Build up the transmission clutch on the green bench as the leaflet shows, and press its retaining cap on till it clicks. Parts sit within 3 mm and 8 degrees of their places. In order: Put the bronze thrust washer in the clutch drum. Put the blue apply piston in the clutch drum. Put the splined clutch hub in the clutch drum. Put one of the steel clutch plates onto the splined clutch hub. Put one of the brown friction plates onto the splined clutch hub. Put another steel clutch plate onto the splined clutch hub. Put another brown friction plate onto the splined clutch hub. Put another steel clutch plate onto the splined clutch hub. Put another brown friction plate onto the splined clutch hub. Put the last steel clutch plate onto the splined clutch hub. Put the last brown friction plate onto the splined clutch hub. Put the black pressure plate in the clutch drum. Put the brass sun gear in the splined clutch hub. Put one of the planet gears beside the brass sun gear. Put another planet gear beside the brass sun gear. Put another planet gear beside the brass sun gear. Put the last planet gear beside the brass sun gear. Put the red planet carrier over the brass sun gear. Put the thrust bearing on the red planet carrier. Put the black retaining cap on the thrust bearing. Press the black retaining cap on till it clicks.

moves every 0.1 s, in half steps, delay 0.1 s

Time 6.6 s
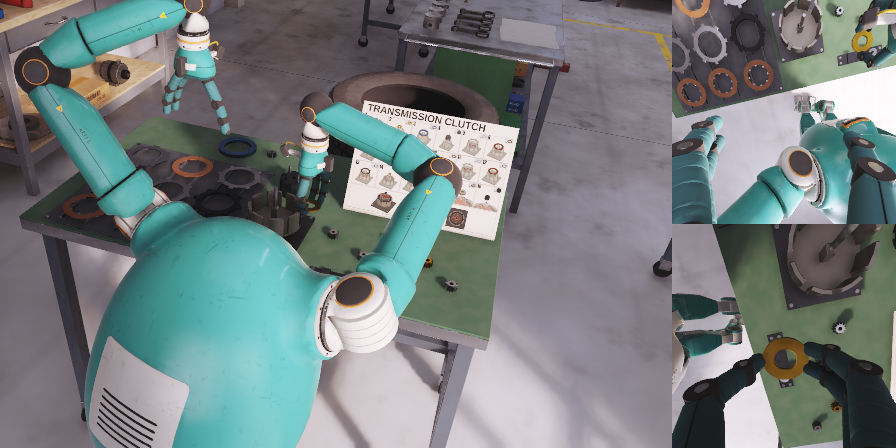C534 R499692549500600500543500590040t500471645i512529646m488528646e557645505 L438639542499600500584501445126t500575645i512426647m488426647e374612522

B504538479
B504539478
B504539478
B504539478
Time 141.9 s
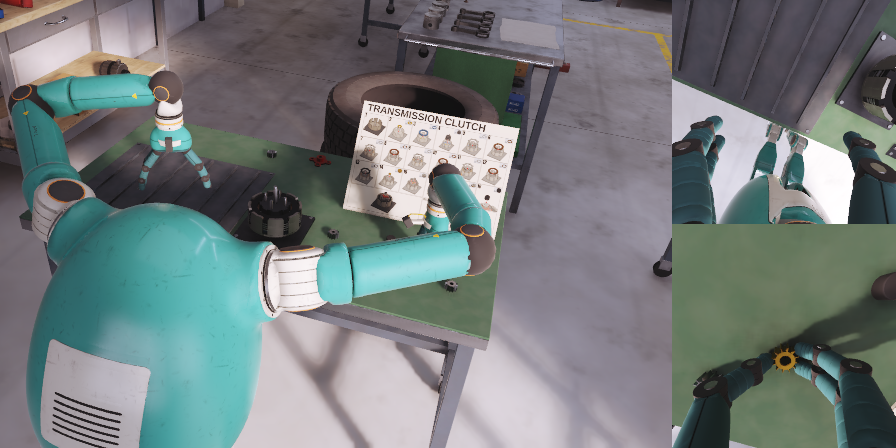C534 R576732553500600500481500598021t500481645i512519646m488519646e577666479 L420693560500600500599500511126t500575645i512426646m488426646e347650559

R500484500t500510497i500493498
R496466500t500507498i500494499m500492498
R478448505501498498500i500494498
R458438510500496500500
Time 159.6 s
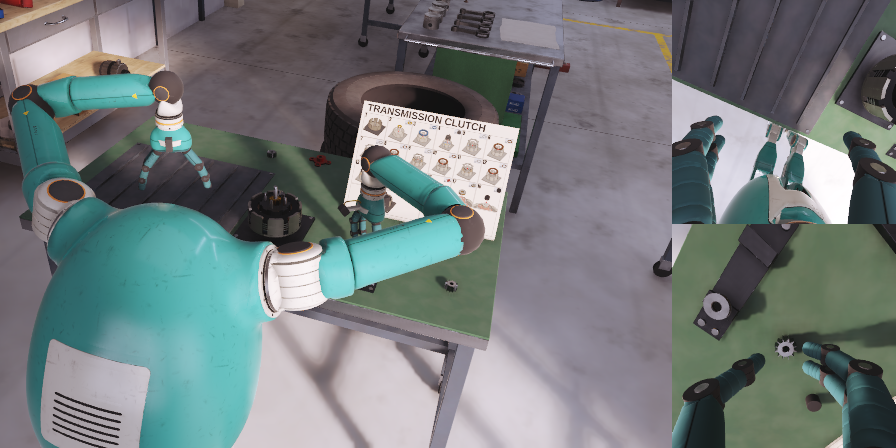C534 R536724554500600500455500589041t500470646i512528646m488528647e573662489 L420693561500600500599500511126t500575645i512426646m488426646e347650559

R502522501500504500500
R502540501500508500500
R500538500
R500524500
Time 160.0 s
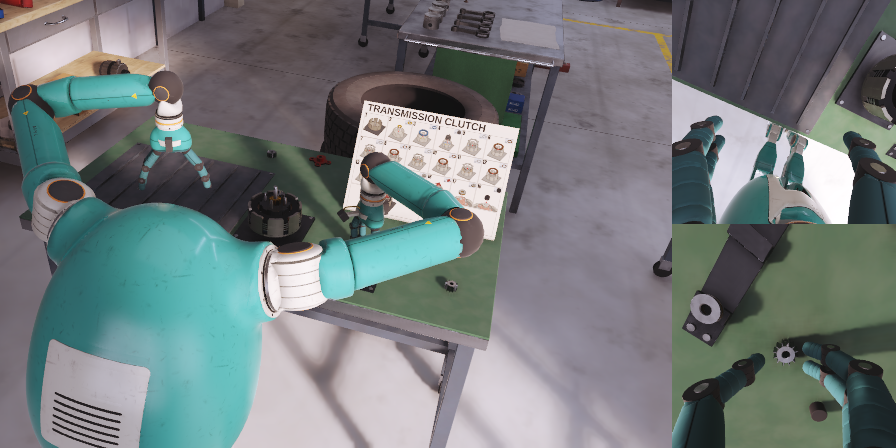C534 R536730555500600500458500591041t500470646i512528646m488528647e573665489 L420693561500600500599500511126t500575645i512426646m488426646e347650559

R500512500
hold
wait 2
Rt500505500i500495500m500495500
hold
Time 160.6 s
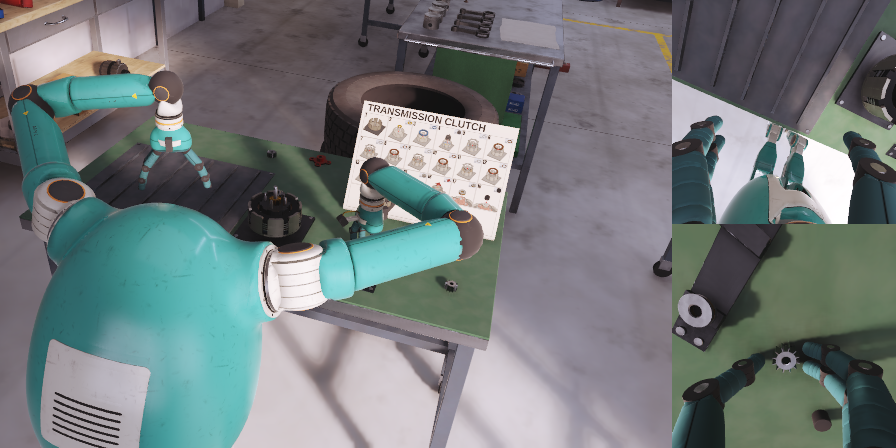C534 R536732554500600500458500591040t500471646i512528646m488528647e573666489 L420693561500600500599500511126t500575645i512426646m488426646e347650559

Rt500505500m500495500
Rt500505500i500495500m500495500
Rt500505500i500496500m500495500
Rt500505500i500496500m500495500
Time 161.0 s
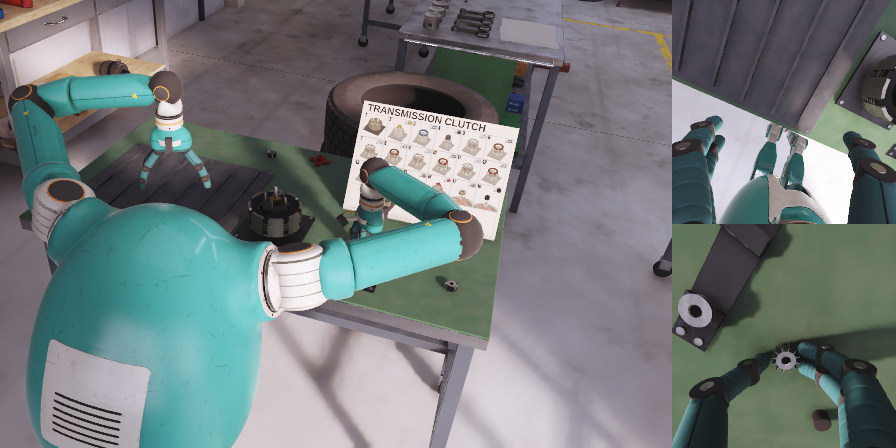C534 R536732554500600500458500591027t500478646i512522646m488522647e573666489 L420693561500600500599500511126t500575645i512426646m488426646e347650559

Rt500505500i500495500m500495500
Rt500501500i500500501m500495500
Rt500503499i500498499m500498499
R500500500t500508497i500495498m500495498
Rt500512496i500491497m500492497
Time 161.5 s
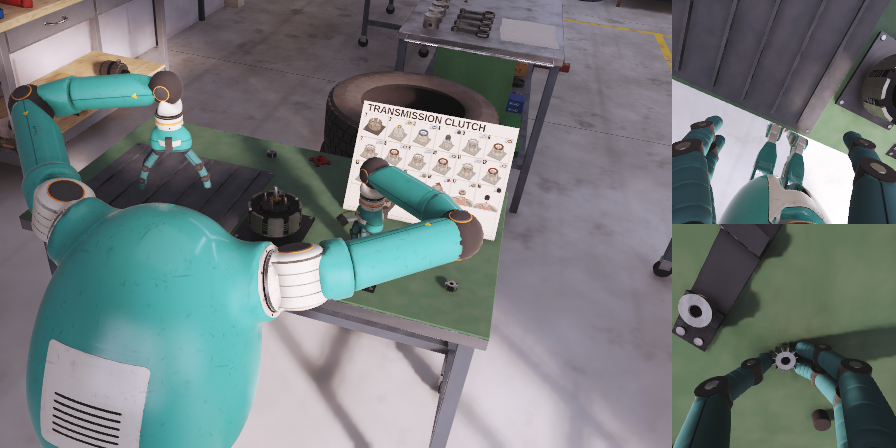C534 R536732555500600500458500591023t500480646i512520647m488519647e573666489 L420693561500600500599500511126t500575645i512426646m488426646e347650559

Rt500510497i500494498m500493498
R500490500t500509497i500493498m500492498 L492500503
R500476500 L477500507
R489456504 L467500509
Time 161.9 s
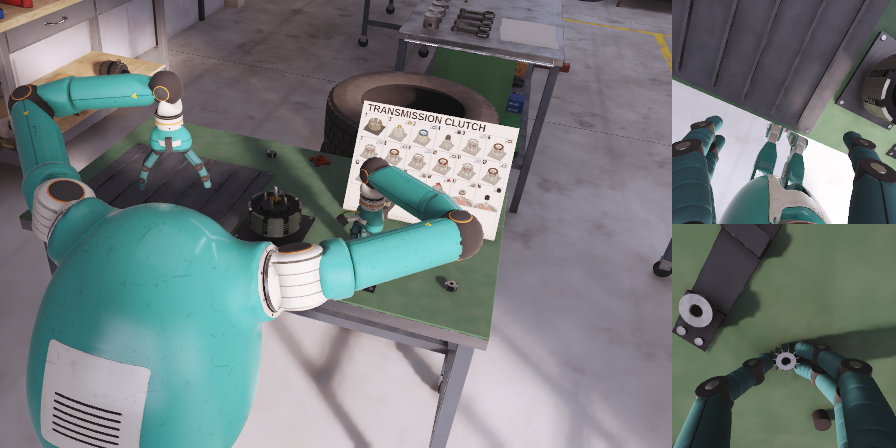C534 R536730555500600500458500591021t500481645i512520646m488519647e573665489 L419693561500600500599500511126t500575645i512426646m488426646e345650558

R472436509500502500500m500492497 L465500508
R451428520500504500500 L474500508
R431438530500506500500e468476556
R418448535500506500500
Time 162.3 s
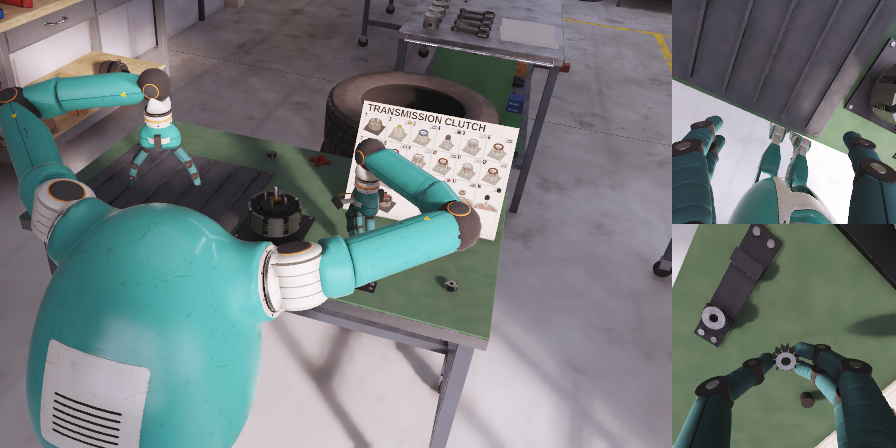C534 R529717558500600500460500592021t500481645i512519646m488519647e569660496 L413693563500600500599500511126t500575645i512426646m488426646e340650555

R413452537499508502500 L500500500
R412454534499508502500
R411450536500508500500
R411450536500508500500
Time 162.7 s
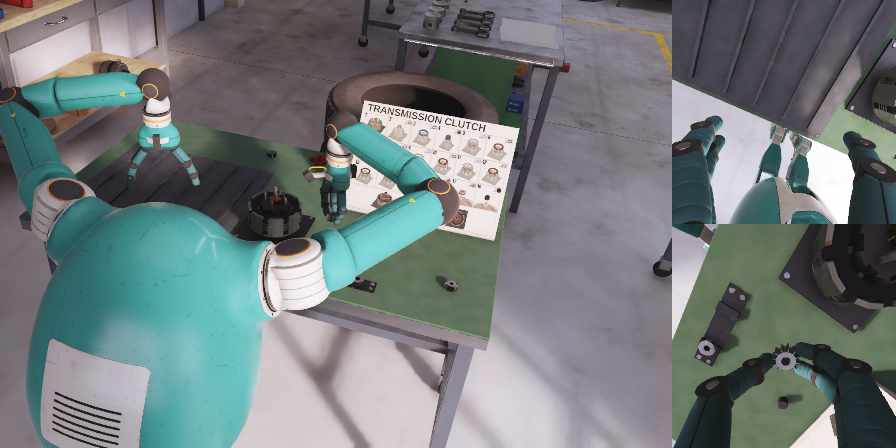C534 R510707565500600500465500594021t500481645i512519646m488519647e558657511 L413693563500600500599500511126t500575645i512426646m488426646e340650555

R411450536502508501500e434470558
R411452536502508501500
R411452536500506500500
R411458536500506500500
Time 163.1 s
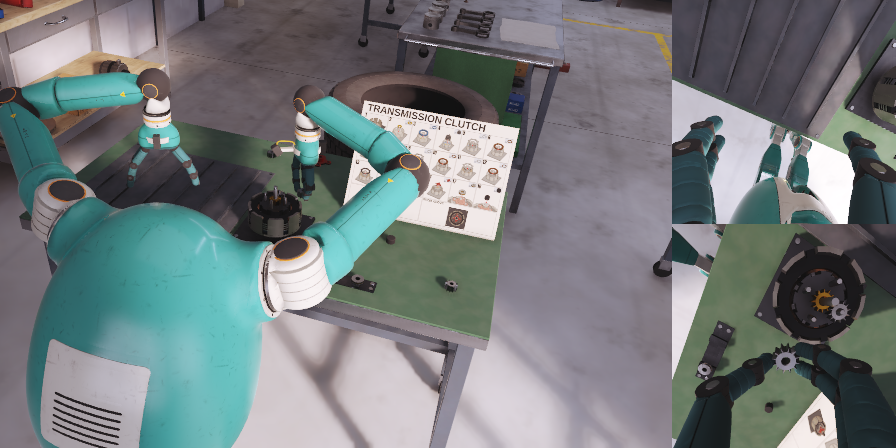C534 R493698572500600500471500596021t500481645i512519646m488519647e546653521 L413693563500600500599500511126t500575645i512426646m488426646e340650555

R411474536502506501500
R424506531502506501500
R448542522
R472558514500504500500
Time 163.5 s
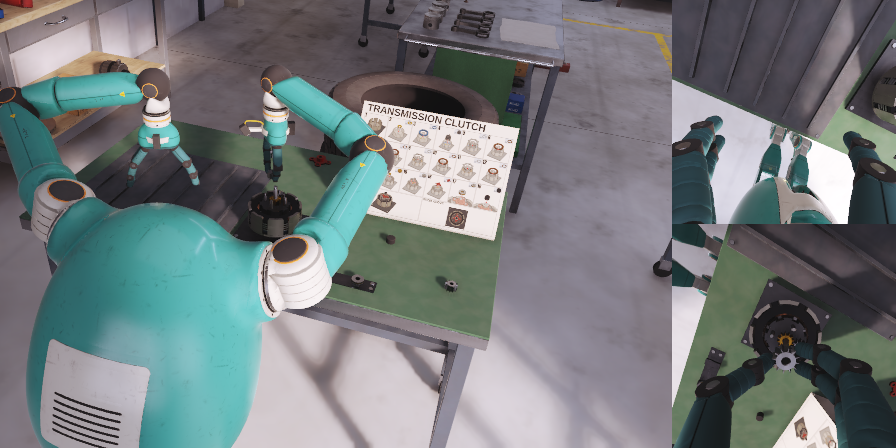C534 R473694580500600500475500597021t500481645i512519646m488519647e528651531 L413692563500600500599500511126t500575645i512426646m488426646e340650555

R489548506e498518504
R497526501
R501510498
hold
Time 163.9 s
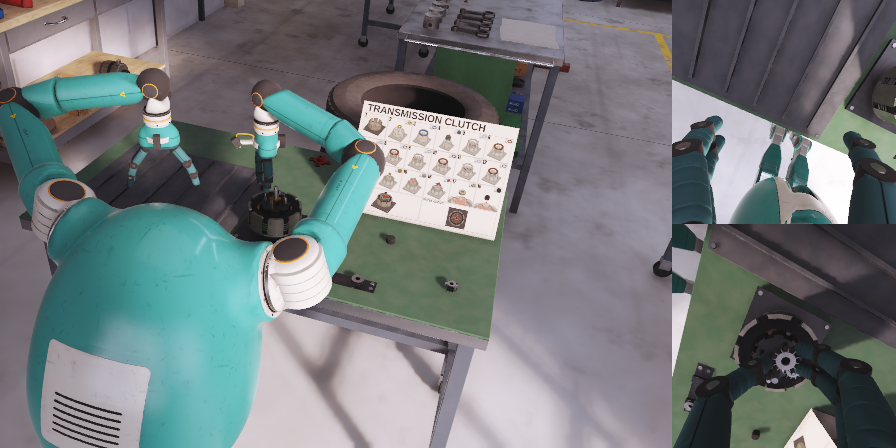C534 R471702581500600500477500597021t500481645i512519646m488519647e527654532 L413692563500600500599500511126t500575645i512426646m488426646e340650555

hold
hold
R502508501499502502500
R504516502499504502500
R504520500500504500500
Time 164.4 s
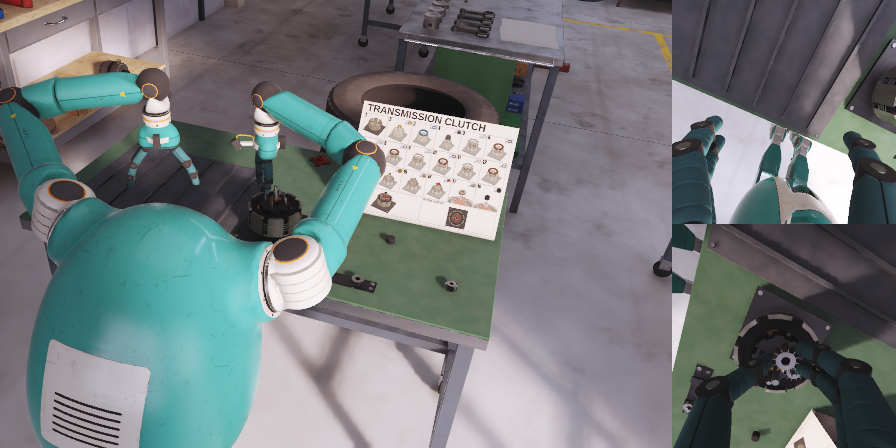C534 R471703581500600500477500597021t500481645i512519646m488519647e527654532 L413692563500600500599500511126t500575645i512426646m488426646e340650555

R503520499
R500522500
R500522500
R500518500
